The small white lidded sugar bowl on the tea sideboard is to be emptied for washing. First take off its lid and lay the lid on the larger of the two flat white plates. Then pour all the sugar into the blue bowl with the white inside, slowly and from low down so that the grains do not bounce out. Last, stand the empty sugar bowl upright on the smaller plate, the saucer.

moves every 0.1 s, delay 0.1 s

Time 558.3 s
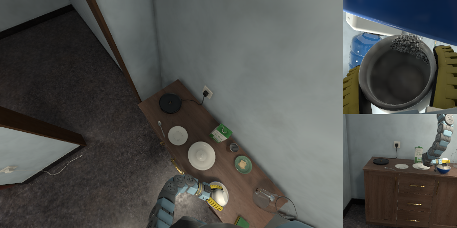C569 R574730204593510464527549583084e489684194

R497500499501496494500e500504498
R497500500501497493500
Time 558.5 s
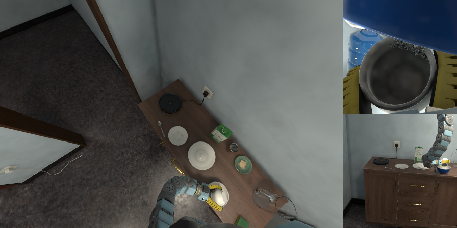C569 R574730204594506467526547584084e489685193

R497500500501497494500
R498501501501496495500
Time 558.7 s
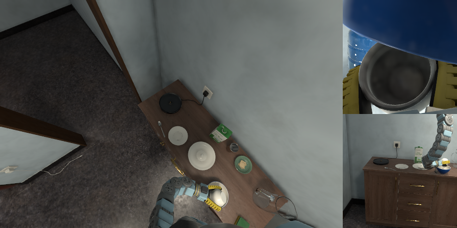C569 R573730204595501469527545585084e490686193

R497501500501497495500
R498499500501498496500
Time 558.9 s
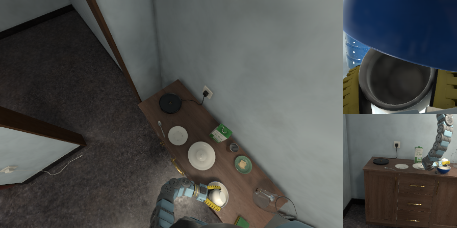C569 R572731204596498472526544586084e491687193

R499500500501499497500
R499501499
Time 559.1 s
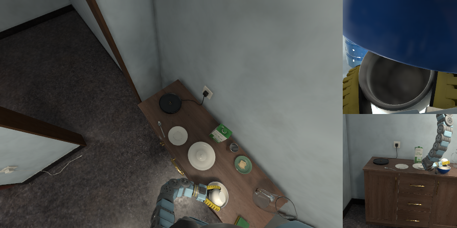C569 R572731204596495473526542587084e491688193

hold
hold
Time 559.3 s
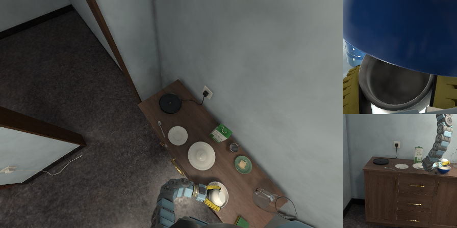C569 R572731204596495473526542587084e491688193

hold
R501499499499501503500
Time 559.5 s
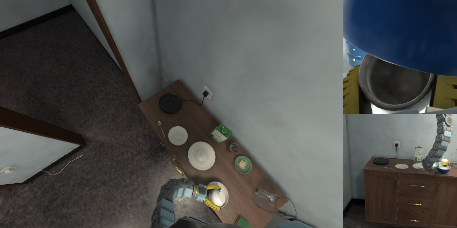C569 R572731204596496473526542587084e491688193

R503498499499503507500
R506497499499505511500
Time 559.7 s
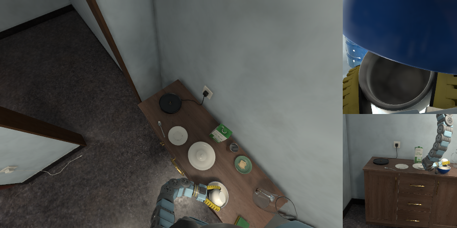C569 R573731204596500471526544586084e490686192

R508496500499507516500
R510495500499508519500e489485509
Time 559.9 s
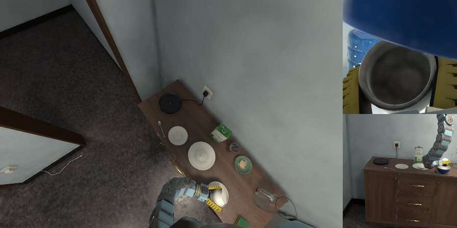C569 R575730204592516463525549583084e489684193

R510494499499509521500
R511493500498510523500
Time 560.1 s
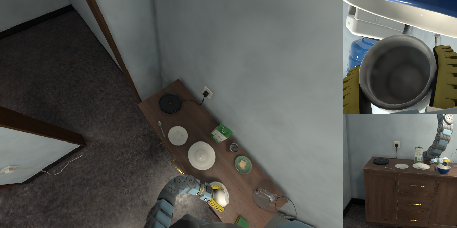C569 R577729203587527458523553582084e486680196

R512492500498510524500
R510493502495508522500
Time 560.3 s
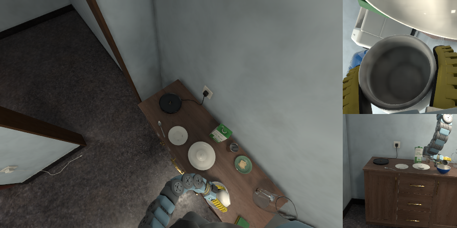C569 R580726203574545450517559578084e488677203

R507494503491503518500
R503495507487497514500
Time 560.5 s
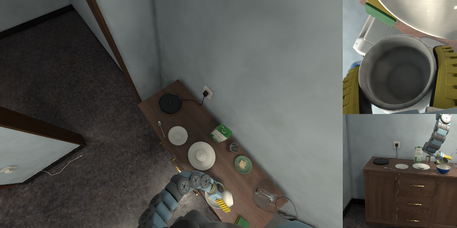C569 R581725204568550446509567573084e491677208

R498495509482491510500
R495495512479485506500
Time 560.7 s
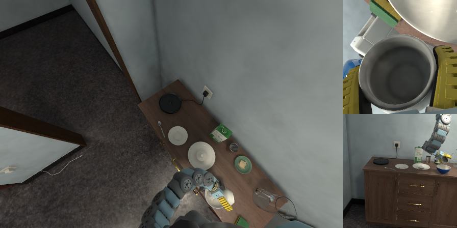C569 R580724207570546445498578563084e493677208

R493496513478481504500e492503491
R492496513478480504500
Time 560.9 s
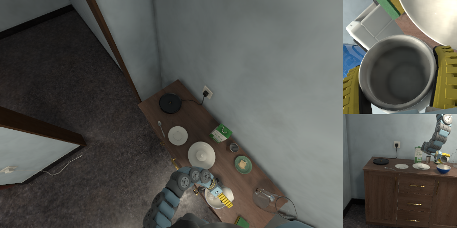C569 R579723210577539449488587547084e491678206

R492495513478480504500
R493495513477480503500
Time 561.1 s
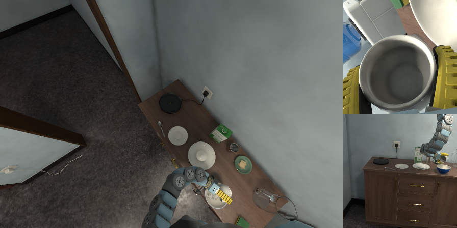C569 R577722212581534453481592534084e489678203

R492496513477480503500
R491497517478481504500
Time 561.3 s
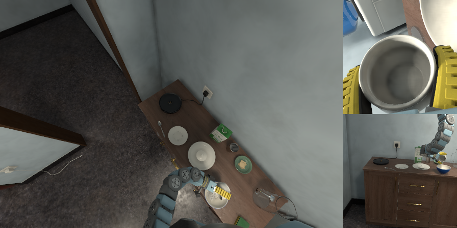C569 R575722215587528461475596513084e488678199

R489498522478481505500e491497493
R485499531478482506500e489497502
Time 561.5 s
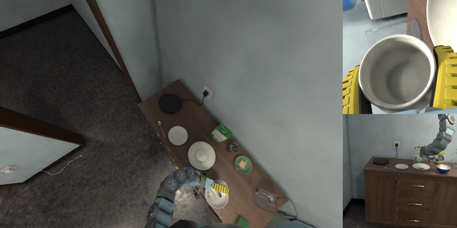C569 R572721222592525471470595487084e486678197

R481502538477483507500e489498510
R479504545477484507500e489499518
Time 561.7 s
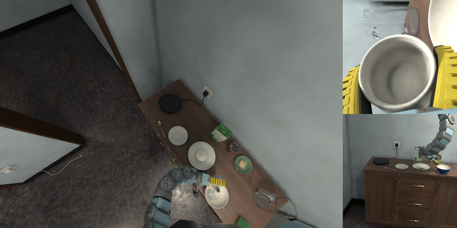C569 R567722231594526478468589466084e484677199

R476504549477485508500e489499524
R476504552477486508500e488497528
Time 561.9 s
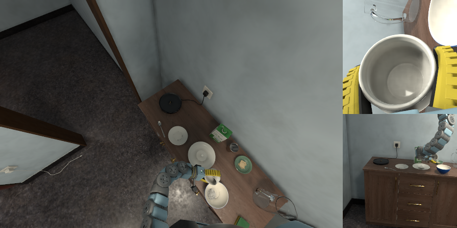C569 R562722242595528484468579447084e481677204

R476505552477486508500e488497531
R475506551477485509500e488495530
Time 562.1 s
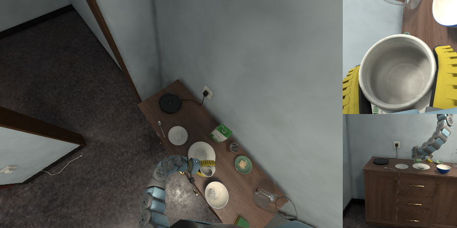C569 R557724250595530487470569435084e479676211

R475505551477485509500e489494531
R475507549478484508500e490495529
